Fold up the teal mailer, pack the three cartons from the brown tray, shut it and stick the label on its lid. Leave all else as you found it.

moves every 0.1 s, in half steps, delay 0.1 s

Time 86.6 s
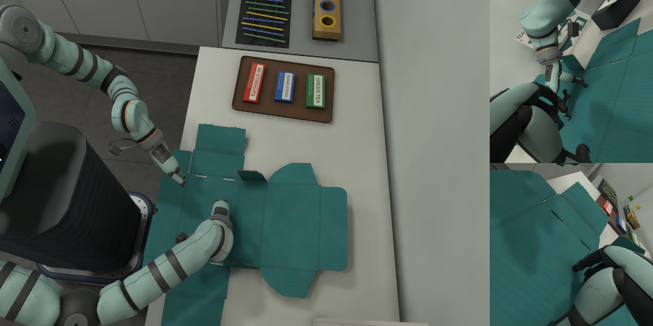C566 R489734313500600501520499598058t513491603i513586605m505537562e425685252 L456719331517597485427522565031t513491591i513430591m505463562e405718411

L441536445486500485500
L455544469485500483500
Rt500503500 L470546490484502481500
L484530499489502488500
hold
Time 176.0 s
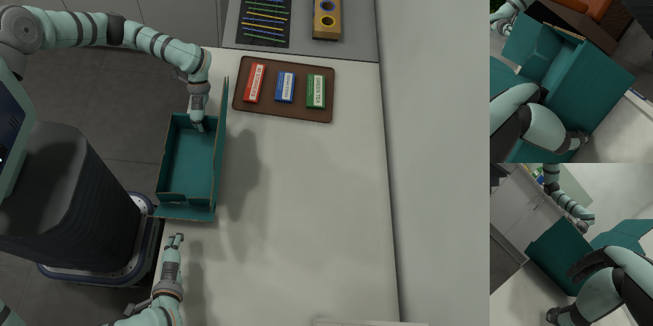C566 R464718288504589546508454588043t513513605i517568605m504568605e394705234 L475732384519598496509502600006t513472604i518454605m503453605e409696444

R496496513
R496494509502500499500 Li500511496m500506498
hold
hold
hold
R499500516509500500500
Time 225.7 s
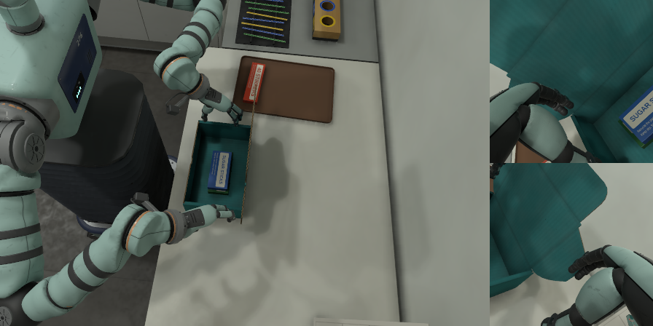C566 R486692299520598507592479533065t513500605i518578605m503578605e398685256 L489701376501600499401501511071t512502604i518419605m503419605e479670452

L501498603e474506603
L502496605e463506604
L508498604
L520502600501502502500
L536504594501504502500
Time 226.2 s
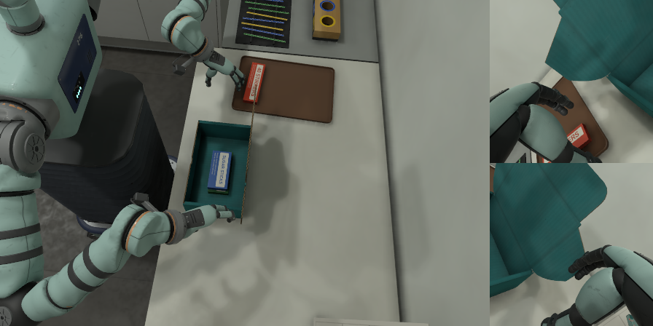C566 R486692299520598507592479533065t513500605i518578605m503578605e398685256 L492701404500600500401500512071t512502604i518419605m503419605e468671481

L553508583502506499500
L567512574502508499500
L575514563500508500500
L568526550499508498500
L552544536501506497500
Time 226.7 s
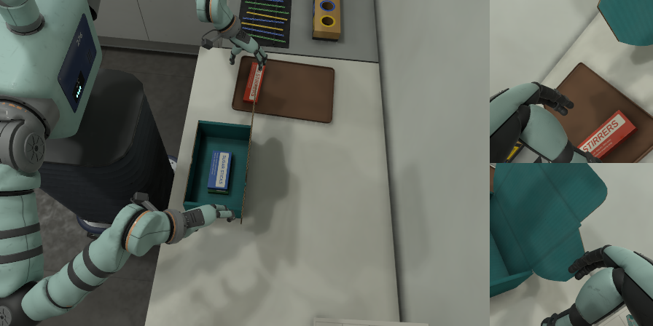C566 R486692299520598507592479533065t513500605i518578605m503578605e398685256 L510706423500600500402500519071t512502604i518419605m503419605e456673495

L531556522501504497500
L511562508
L498548501
L496520500500500500500
hold
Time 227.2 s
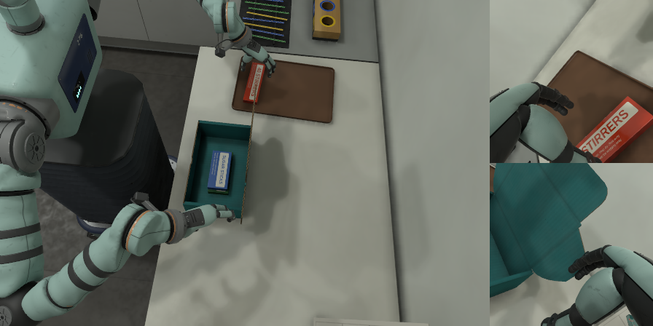C566 R486692299520598507592479533065t513500605i518578605m503578605e398685256 L515719426500600500402500521071t512502604i518419605m503419605e452680494

hold
hold
hold
L499498498
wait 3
L496514502
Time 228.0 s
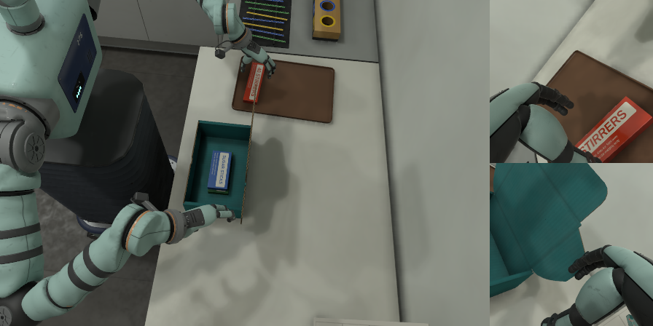C566 R486692299520598507592479533065t513500605i518578605m503578605e398685256 L515719425500600500402500521071t512502604i518419605m503419605e452680494

L496532505
L496540505
L497540504
L497538504
L497532504
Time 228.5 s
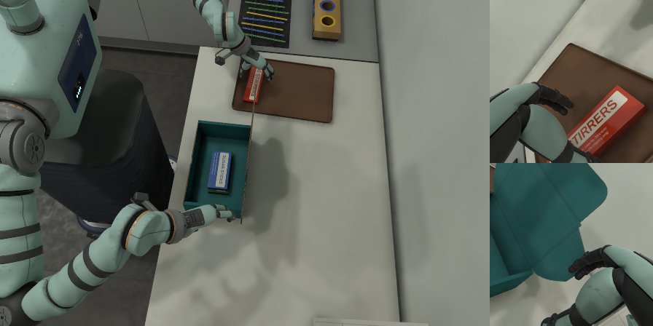C566 R486692299520598507592479533065t513500605i518578605m503578605e398685256 L514729426500600500402500521071t512502604i518419605m503419605e449685493

L496518502
L496504502
hold
hold
Lt500497500i500502500m500502500
Lt500495500i500505500m500505500
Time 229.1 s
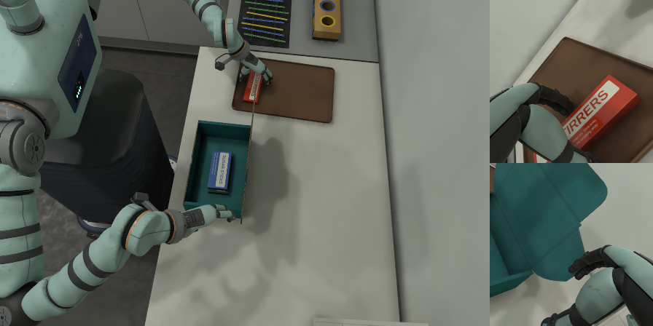C566 R486692299520598507592479533065t513500605i518578605m503578605e398685256 L514733427500600500402500521070t512502604i518419605m503419605e449686493

hold
Lt500495500i500505500m500505500
Lt500495500i500505500m500505500
Lt500495500i500505500m500505500
Lt500496500i500505500m500505500
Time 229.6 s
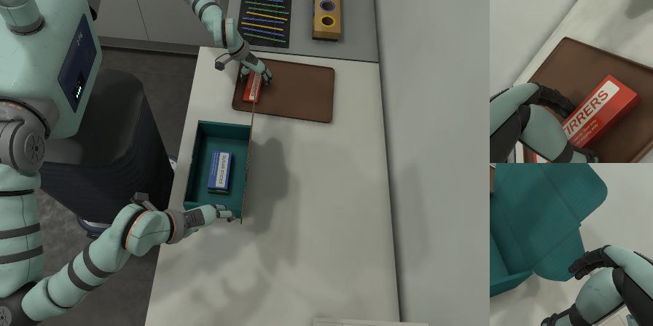C566 R486692299520598507592479533065t513500605i518578605m503578605e398685256 L514733427500600500402500521054t513494605i517427605m503427606e449686493

Lt500496500i500505500m500505500
Lt500496500i500505500m500505500
Lt500496500i500505500m500505500
Lt500496500i500505500m500505500
Lt500496500i500505500m500506500
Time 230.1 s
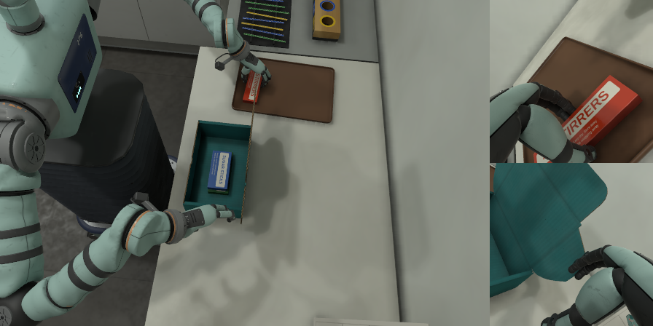C566 R486692299520598507592479533065t513500605i518578605m503578605e398685256 L514733427500600500402500521043t512490605i517434605m503434606e449686493

Lt500498500i500501500m500501500
Lt501491499i500504499m500502499
Lt501484498i500508499m500504499
Lt501483497i500510498m500505498
Lt501482497i500511498m500507498
Li500512498m500508498
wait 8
L498494501
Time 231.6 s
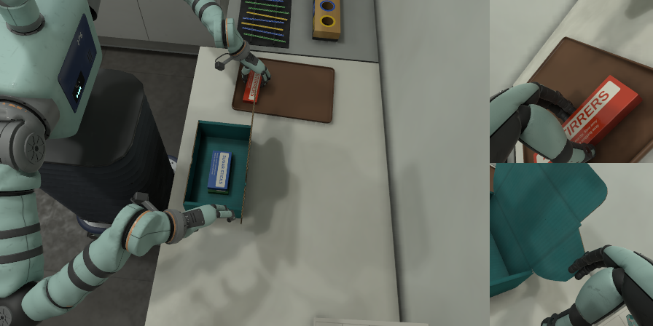C566 R486692299520598507592479533065t513500605i518578605m503578605e398685256 L514733427500600500402500521039t513488604i518436605m503436605e449686493

L498472501
L498448501
L498426501
L494412496
L473414487500496500500
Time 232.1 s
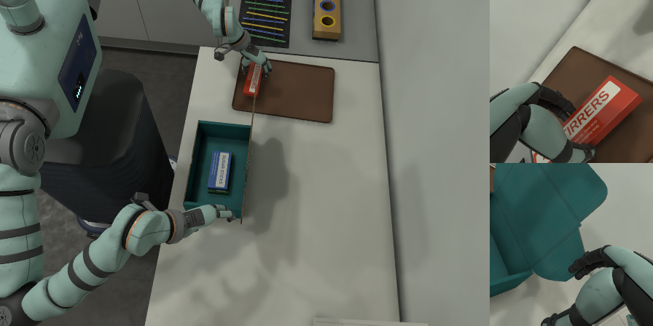C566 R486692299520598507592479533065t513500605i518578605m503578605e398685256 L514718426500600500402500521039t513488604i518436605m503436605e452679495

L452426475500492500500
L432450463500492500500
L422470452501492502500
L429482440501492502500
L442488431500492500500
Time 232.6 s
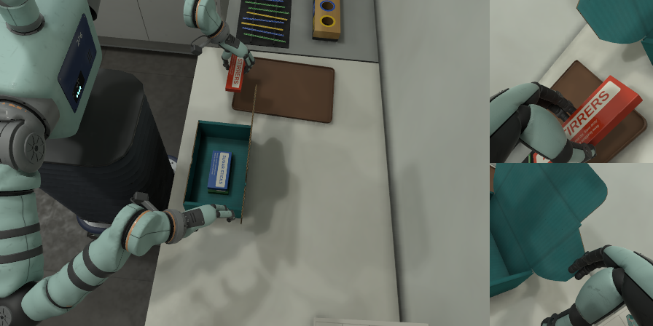C566 R486692299520598507592479533065t513500605i518578605m503578605e398685256 L496706415501600500401501513039t513488604i518436605m503436605e459675491

L458490422
L476492418499498503500
L487496417
L492496419e540506412
L495496420500500500500e532504414
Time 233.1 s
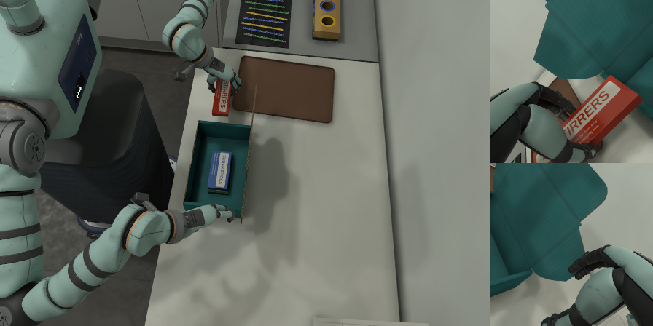C566 R486692299520598507592479533065t513500605i518578605m503578605e398685256 L490705392500600500401500510039t513488604i518436605m503436605e473676468

L495496420e528500414
L495496420
L495498420
L495496420
L495496420
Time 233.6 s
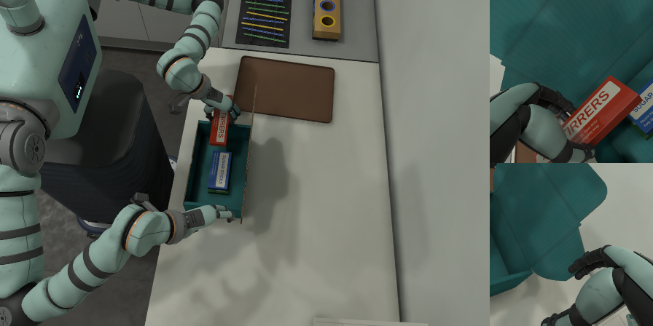C566 R486692299520598507592479533065t513500605i518578605m503578605e398685255 L489705369500600501401500510039t513488604i518436605m503436605e479674444

L496496421e496504421
L497496423e490506424
L497496428e491494430
L496496439e498474443
L496496466e501478470
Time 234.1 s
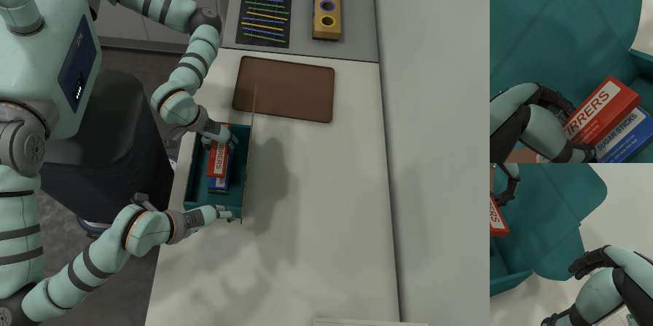C566 R486692299520598507592479533065t513500605i518578605m503578605e398685256 L489705348500600501401500510039t513488604i518436605m503436605e478671423

L498496492e501494493
Le499500503
Lt500483497i499511498m501506499
hold
hold
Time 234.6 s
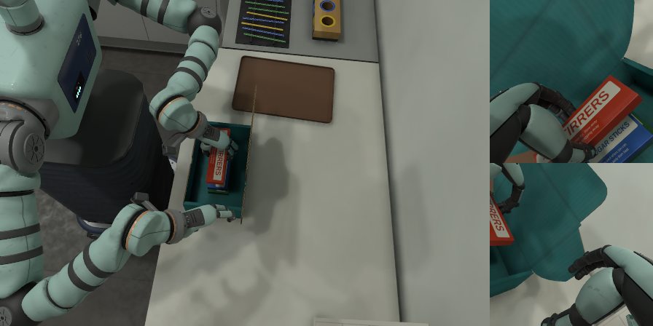C566 R486692299520598507592479533065t513500605i518578605m503578605e398685256 L489705347500600500401500510040t512488604i517436605m504435605e478670422

hold
L499522503
L499548503
L499558503
L499558503
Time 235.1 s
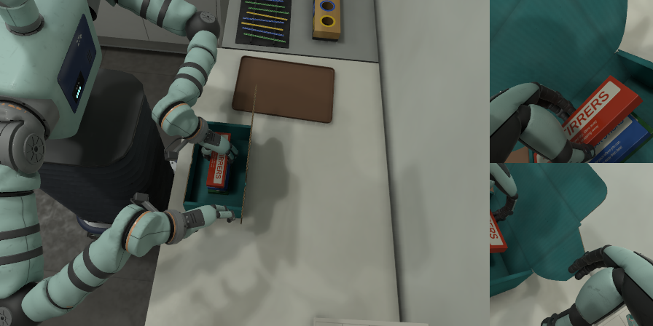C566 R486692299520598507592479533065t513500605i518578605m503578605e398685256 L489714346500600501401500510040t512488604i517436605m504435605e476675423

L496548502
L496534502
L496526502
L499522503
L499512503
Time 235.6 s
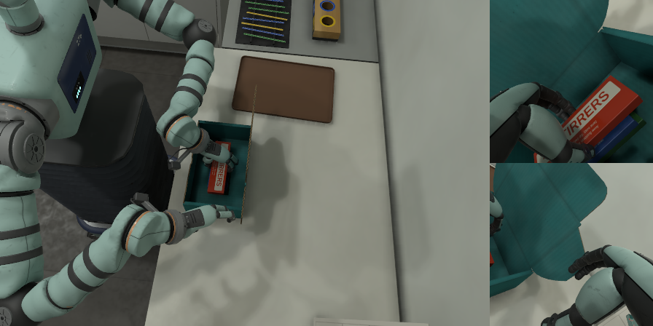C566 R486692299520598507592479533065t513500605i518578605m503578605e398685256 L489725346500600500401500510040t512488604i517436605m504435605e473681424

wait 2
Lt501491499i500506499m500504499
Lt501500500i500501500m500501500
Lt500501500i500499500m500499500
Lt500501500i500498500m500498500
Lt500501500i500498500m500497500
Lt500502500i500497500m500497500
Lt500508500i500492500m500492500
Li500491500m500492500
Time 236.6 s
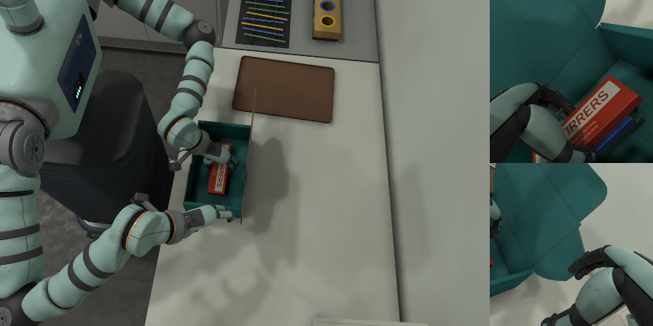C566 R486692299520598507592479533065t513500605i518578605m503578605e398685256 L489725346500600500401500510047t512491604i518432605m504432606e473681424

hold
Lt501502500
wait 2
Lm499500500
hold
L497484504
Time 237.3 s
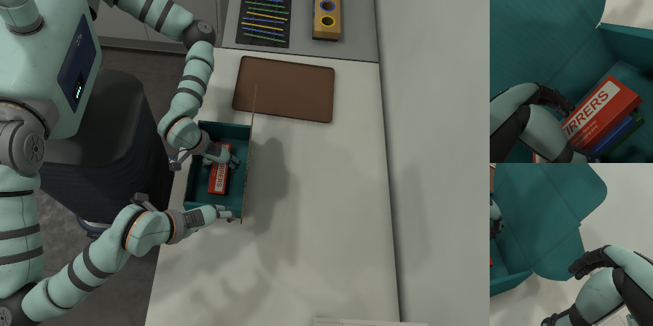C566 R486692299520598507592479533065t513500605i518578605m503578605e398685256 L489725346500600500401500510061t513498605i518424605m503424606e473681424

L496458502
L495436503
L490422503
L484420508e518454495
L474424520e525432505
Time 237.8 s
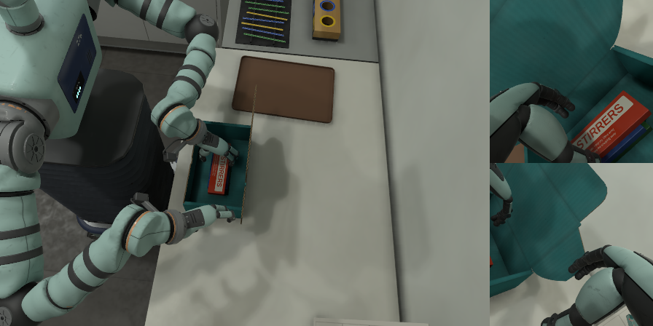C566 R486692299520598507592479533065t513500605i518578605m503578605e398685256 L487709347500600500401500511061t513498605i518424605m503424606e477673423

L463442537e527426518
L452468556
L447484563
L451488559e513446529
L465490545e508446521
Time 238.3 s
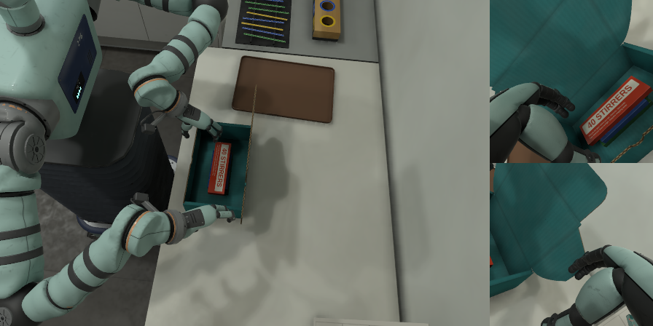C566 R486692299520598507592479533065t513500605i518578605m503578605e398685256 L475700361501600499401501511061t513498605i518424605m503424606e482656431

L484494522e504472507
hold
hold
hold
hold
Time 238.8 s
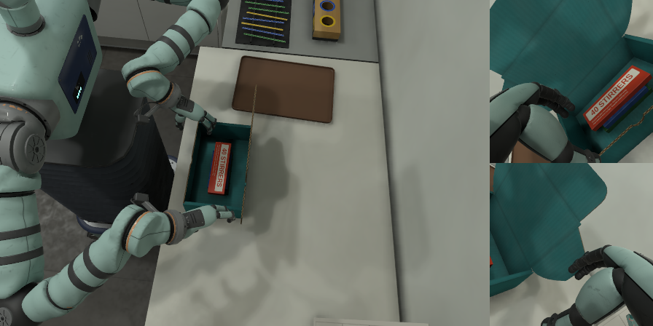C566 R486692299520598507592479533065t513500605i518578605m503578605e399685255 L473700363500600500401500510061t513498605i518424605m503424606e483653432

L496498505
L496498505
L497496504
hold
hold
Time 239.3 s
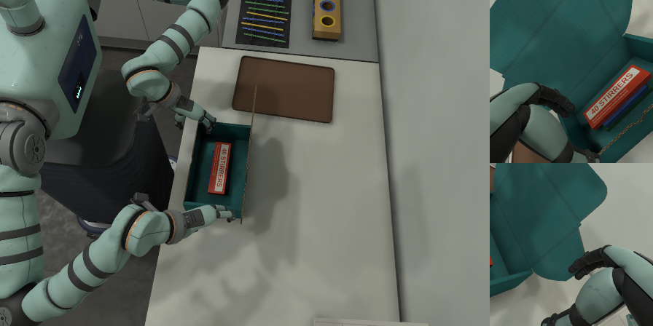C566 R486692299520598507592479533065t513500605i518578605m503578605e398685255 L473700363500600500401500510061t513498605i518424605m503424606e483652432

hold
B494494500
B484484500
B474475499
B466468498
B462463499
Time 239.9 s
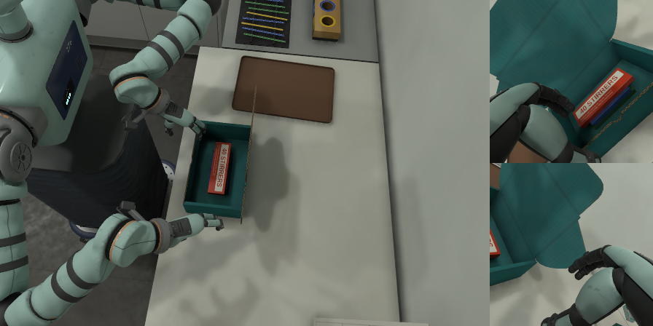C566 R475692290519598507592479532065t513500605i518578605m503578605e386685246 L461700355500600500401500511061t513498605i518424605m503424606e472652422

B462462499
B465466499
B471472499
B480481499
B491492499
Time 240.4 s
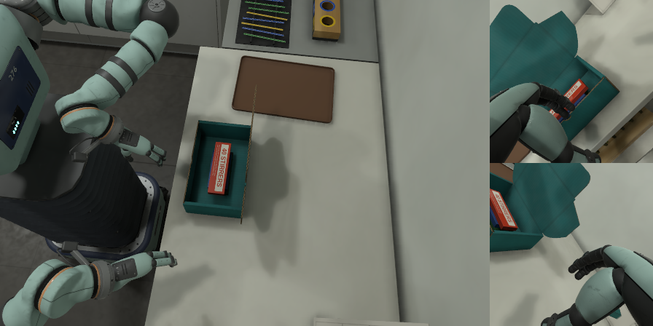C566 R455692273520598507592479532065t513500605i518578605m503578605e368685231 L442699338500600501401500511061t513498605i518424605m503424606e453653408

hold
hold
hold
hold
hold
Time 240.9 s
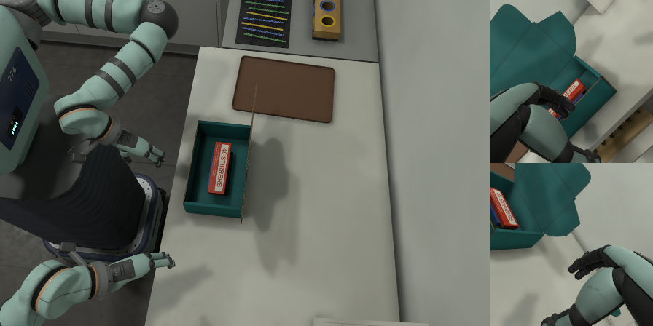C566 R455692274520598507592479532065t513500605i518578605m503578605e367685231 L442700339500600500401500511061t513498605i518424605m503424606e452652407

hold
hold
hold
hold
R509490509496484497500 L513490516501516497500t500502500i500498500m500497500
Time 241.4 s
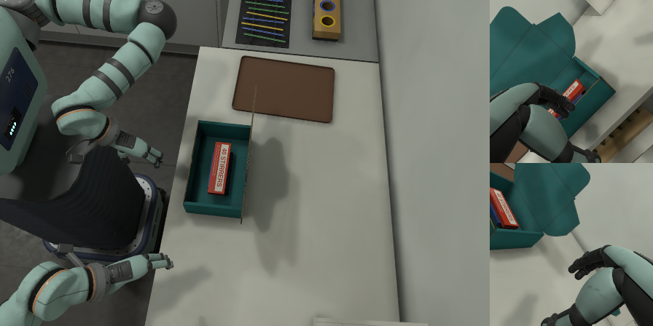C566 R455692274520598507592479532065t513500605i518578605m503578605e367685231 L442700339500600500401500511061t513498605i518424605m503424606e453652407

R518482518493470495500 L525482532504530494500
R523478524490466494500 L532480540505534493500
R525478523490466494500 L534480541504536494500
R523480519490466494500e545496509 L533480539504536494500e484550573
R522480518490464494500e546498510 L531480538505536493500
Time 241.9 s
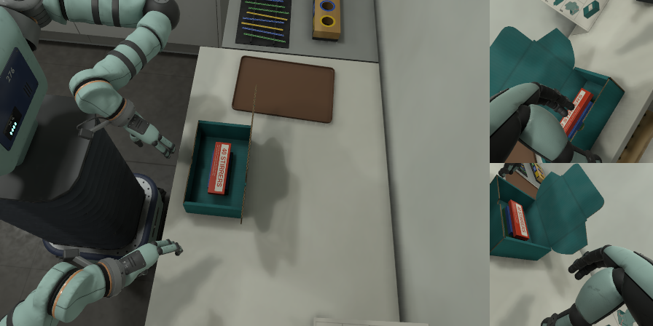C566 R462687279523597505577479561065t513500605i518578605m503578605e377682231 L451695348506600503409504542065t513499605i518422605m503422606e451663427

R523480519490464494500e548494511 L531480538504536491500
R523480519490466494500e548492511 L532480537503536492500
R523480519490466494500e549492513 L532480537504536494500
R524480521490466494500 L532480540505536493500
R524480521490466494500 L533480539505536493500
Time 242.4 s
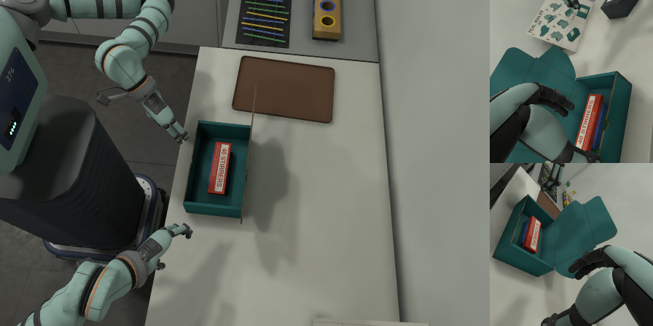C566 R469683284526596504550483585065t513500605i518578605m503578605e391680234 L461690358514599504430507571065t513499605i518422605m503422606e445668445

R522480520490466494500 L532480537504536494500
R521480519492466493500 L531480538504536494500
R523478519492466493500 L532480540505536493500
R523480519490466494500 L531480538505536493500
R523480519490466494500 L532480537504536494500
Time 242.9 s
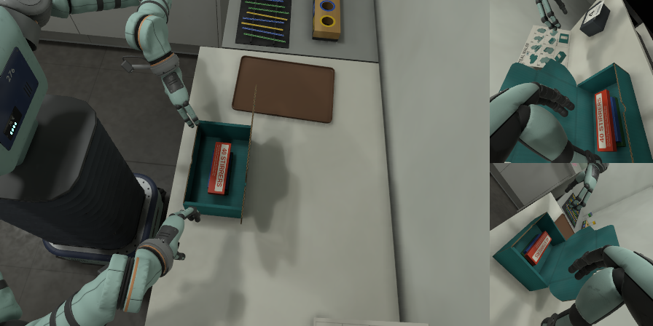C566 R477678289530595505518489598065t513500605i518578605m503578605e404675240 L471685368521598502459507591065t513499605i518422605m503422606e439668457

R523480519490466494500 L533480539503536492500
R523480519490466494500 L532480537504536491500
R523480519490466494500 L532480537505536493500e496500506
R525480519490466494500 L531480538505536493500e498502501
R531482525490466494500 L531480538504536494500
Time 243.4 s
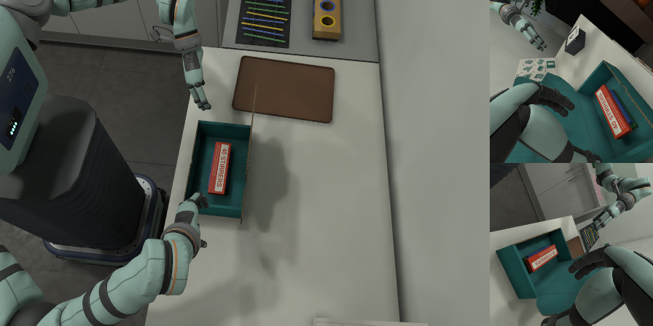C566 R484673294533594507484498599065t513500605i518578605m503578605e417667248 L481680379527596496494506600065t513499605i518422605m503422606e436667461

R537482533490468494500 L532480537505534493500
R548490541493478495500 L532480537505534493500
R555498546496488497500 L532480537505536493500
R552502545497494499500 L532478537505536493500
R545504540 L532478537505536493500
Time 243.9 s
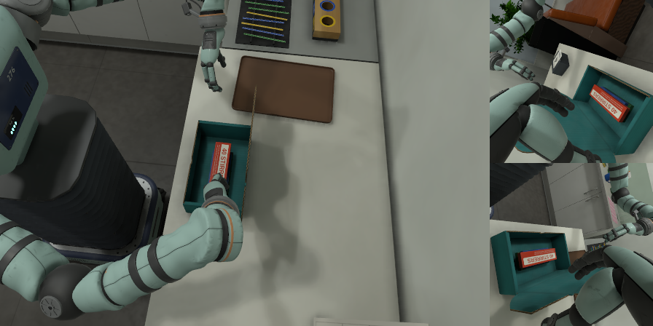C566 R498672305533594509464504593065t513500605i518578605m503578605e431659264 L491675389531595490529501596065t513499605i518422605m503422606e438663459

R523502524 L536480531505534493500
L541482519505532493500
L547488492504524494500
L552498462503514496500
L549504450504506498500
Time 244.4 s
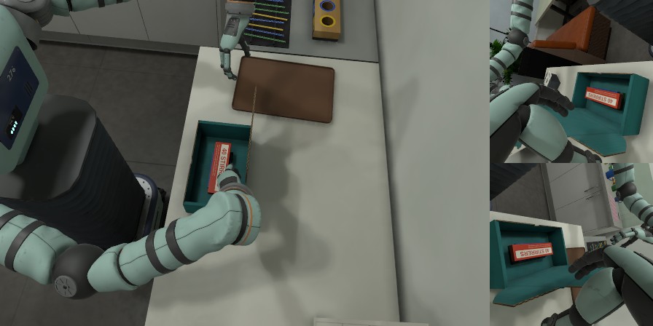C566 R502673308534594508465504594065t513500605i518578605m503578605e433659268 L504672390531594484553497585065t513499605i518422605m503422606e446657447

L538506451
L520502469
R496496502
hold
hold
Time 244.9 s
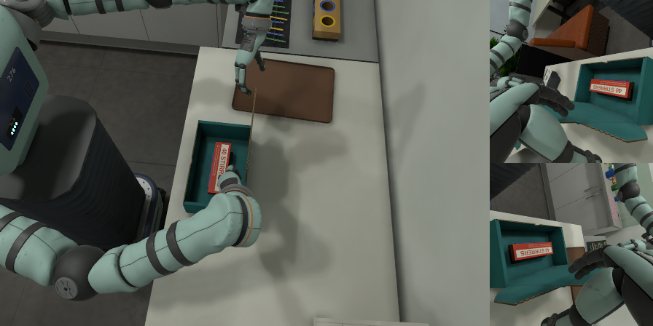C566 R502673308534594508465504594065t513500605i518578605m503578605e433659268 L510673383532594485553496584065t513499605i518422605m503422606e450655438

hold
hold
R496498497 L498498496
R496496497 L498498496
R496496497
hold
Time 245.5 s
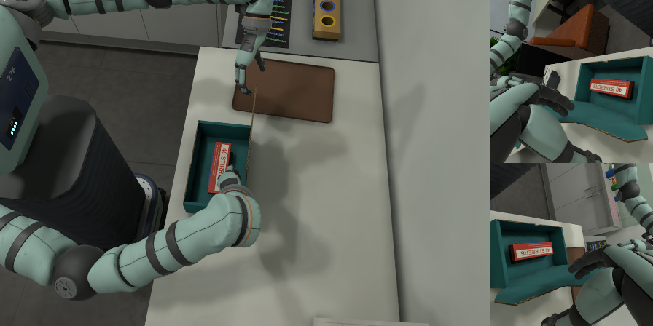C566 R502673308534594508465504594065t513500605i518578605m503578605e433659268 L510673383532594485553496585065t513499605i518422605m503422606e450655437

hold
R500516509 L497518490
R502538517 L498538483
R503544519 L500544482
R500542518502502499500 L498542483497498499500
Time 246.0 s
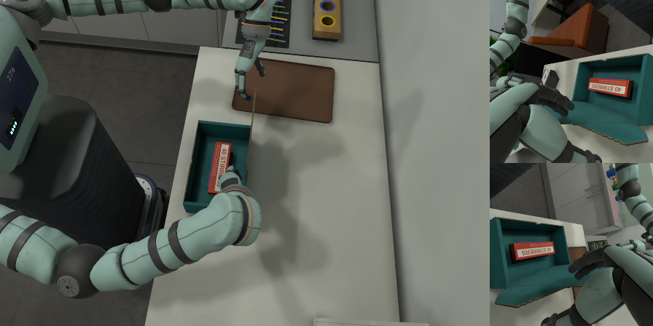C566 R503679310534594508465504594065t513500605i518578605m503578605e433663269 L510679380532594485553496585065t513499605i518422605m503422606e450660436

R497530513511512499500e491542505 L496530488487488502500
R495516507521522501500 L494516496480478506500
R493510504525526501500 L491508500478474505500
R491506500524526499500 L491506500478474505500
R491504500520528499500 L491504500479472504500
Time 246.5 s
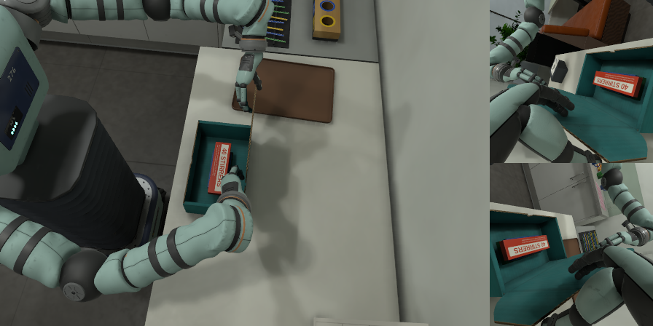C566 R502686313536592517481489598065t512500605i518578605m503578605e428675266 L509686378532592477538510592065t513500605i518422605m503422606e445670442

R489504501518530500500 L489504501481470503500
R487506502518532500500 L487504500483468502500m500501500
R487506505519532497500 L487506497483468502500
R487506505519532497500t504501500 L487506497480470501500t503499500
R489506505519530497500 L487506497480470501500t504499500m498502499
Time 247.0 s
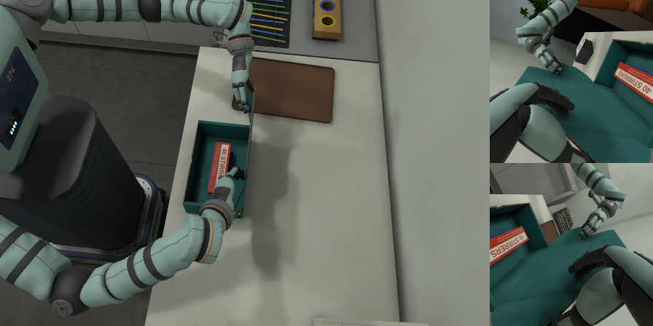C566 R500687314543588521510472596066t510500604i518578605m504579605e418687262 L507687378538588471510527596066t510500604i518422605m505421605e437680450

R492508506519530497500t505501500 L488508495480468501500t505499500
R493508508521532496500t506500501m499499501 L490508494479468499500t505499501
R491508509521532496500 L490508494479470499500t505499501m498501500
R489506510520528494500 L489506492479472497500
R485502510522514491500m499499500e467548524 L485502492475486495500m499500501
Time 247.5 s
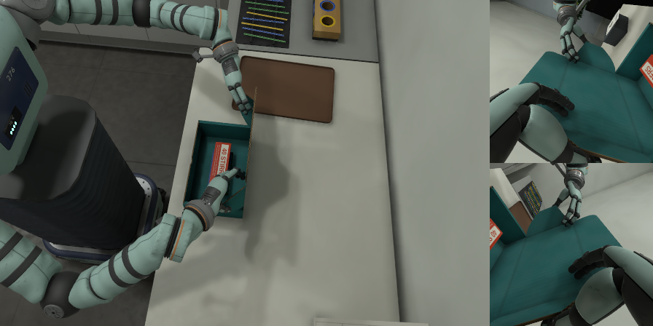C566 R498689315552582523535455582066t514499605i518578605m504578606e409699263 L504689376547582467483545588065t513500605i518422605m503423605e428691454

R482498509522498486500t502502500m499500500 L480498492475502490500
R482496509520486483500 L481496494478514489500m500498501
R484496508517478485500t501503500m500501500 L484494495481520489500t501498500m501499500
R491496505511484490500 L489496497487514493500t501497500
Rt501504500 L495498498495506496500t501496500
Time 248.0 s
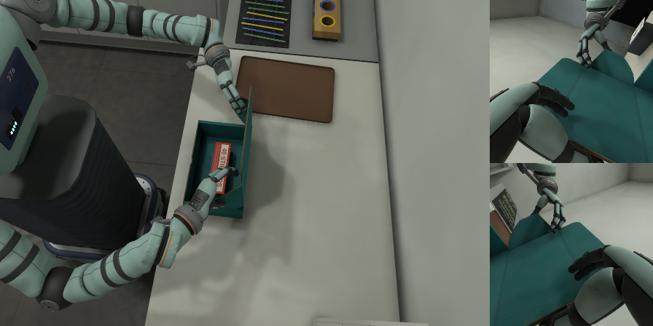C566 R494688318559570541522438575067t514498604i518578605m503578606e403706266 L500688375550570448493562578067t514502604i518422605m503422605e422698453

Rt500504500
Rt500504500 Lt501496500
R496498505t500505501 L495498496500502500500t501496501
R490502512492492497500 L489502488507508496500t501496501
R484508522484484495500 L480508479514514493500t501495501
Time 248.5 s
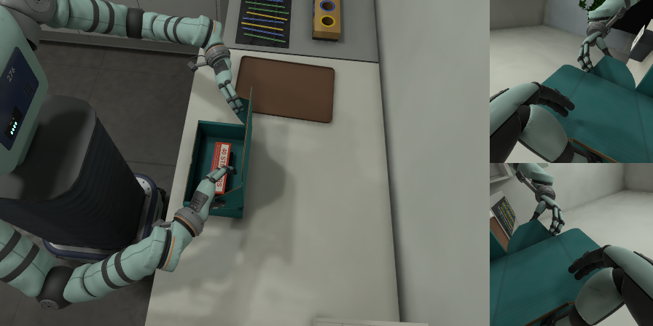C566 R494689319559569542520437575066t513500604i518578605m503578606e403706266 L500689374549569447496562578066t513501604i518422605m503422605e423698453

R487510527482482496500 L480510474517518494500
R491510527483482497500 L485510474517518494500t501496500
R495510525482482500500 L489510474516518496500t501497500
R497508524483484502500 L492508475517516498500
R498504514489490501500 L496504484511510499500
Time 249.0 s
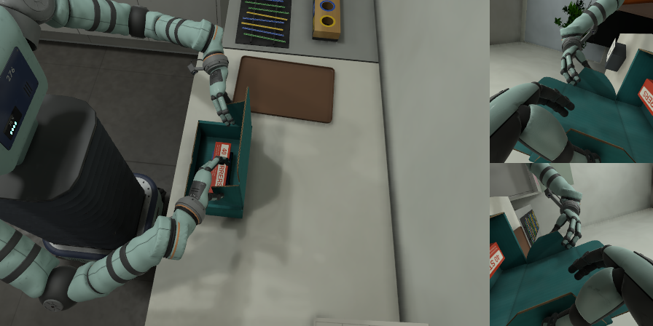C566 R491692326554575539505451587064t512501605i518578605m503578606e409701265 L496692367545575451513549586063t513498604i518422605m503422605e428694451

Lt501499500
hold
hold
R498498501498502501500t501500500i500494501m500495500 L498498501503498501500i500505500m500505500
R498500501t500499500 L498500501t500499500
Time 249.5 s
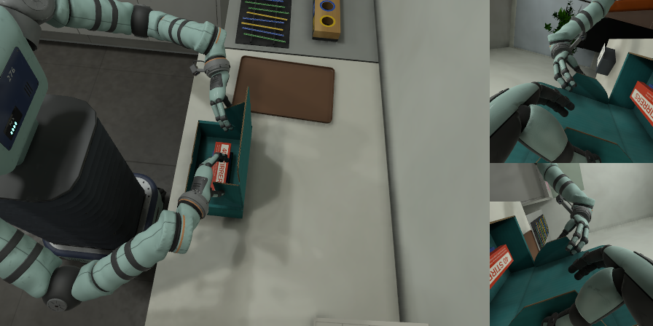C566 R491693327553576537503454589064t513501605i518578605m503578606e409701265 L495693366544576453515546588064t513499604i518422605m503422605e429693450

R498500501496504502500i500494500 L500500500503498501500i500505500m500505500
R500500500496504502500m500495500 L500500500505496502500i500505500m500505500
R500500500496502502500t501500500i500497500m500495500 L500500500i500505500m500505500
R500500500496504502500i500495500m500495500 L500500500503498501500i500505500m500505500
R500500500496504502500m500495500 L500500500505496502500i500505500m500505500
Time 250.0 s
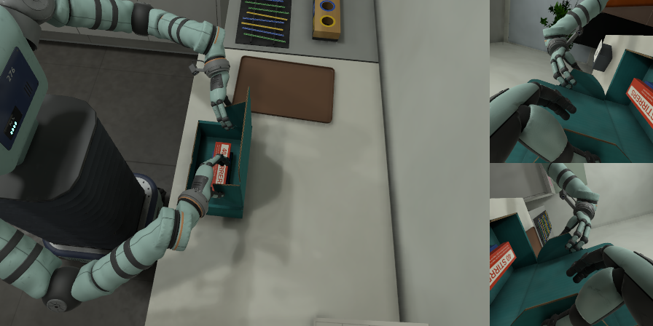C566 R491693326552579533506458590059t512499604i518570605m503570606e410700265 L496694367544579457512542590056t512499604i518431605m503430605e430692451

R500500500496502502500i500495500m500494500 Li500505500m500505500
R500500500496502502500i500495500m500494500 L498500501504498500500i500505500m500505500
R500500500496504502500i500495500m500494500 L501500502505496502500i500505500m500505500
R498500501495504503500i500495500m500494500 L501500502505496502500i500505500m500505500
R498500501i500494500m500494500 Li500505500m500505500
